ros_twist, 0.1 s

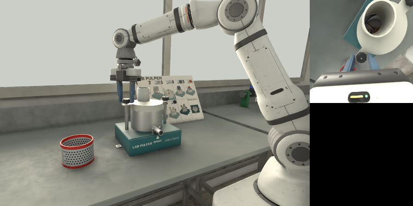R 496 343 196, 0 0 -100, -74 -68 0, 39. Camera -162 568 332, 86 -46 -21, -47 -88 2

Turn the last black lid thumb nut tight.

twist: {linear: {x: -0.001, y: 0.003, z: 0.003}, angular: {x: -0.01, y: 0.01, z: 0.94}}
gripper: {position: 0.039}
